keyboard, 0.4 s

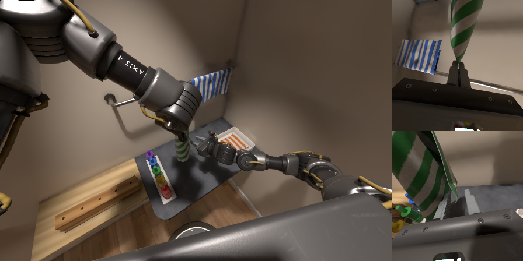R -5 569 427, -64 40 66, 72 0 70, 33. L -81 355 428, -9 55 83, -99 0 -10, 2. Base. Head -11 49. Camera 772, 0 75 66, 100 0 0

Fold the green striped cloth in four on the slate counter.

R> a9 f8 w16 L> x1
